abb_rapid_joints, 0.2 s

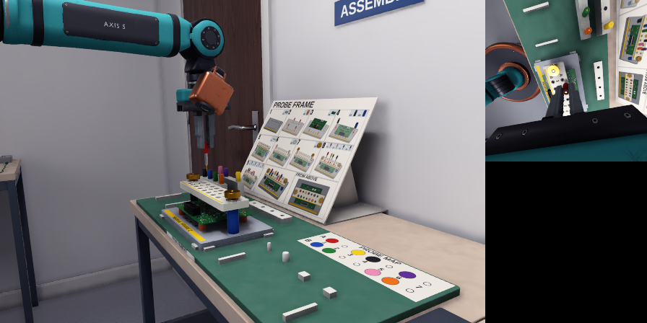R joints -5 -10 103 0 87 98, 549 39 176, 0 0 -100, 100 -6 0, 11. Camera 178 -729 265, 51 84 -16, 85 -52 -3
MoveAbsJ [-4.5,-10.4,103.3,0.2,86.7,98.3], vmax, fine, tool0;
g_MoveTo 11.5;

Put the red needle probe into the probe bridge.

MoveAbsJ [-3.5,-11.7,106.2,-0.1,85.3,97.2], vmax, fine, tool0;
g_MoveTo 0.3;
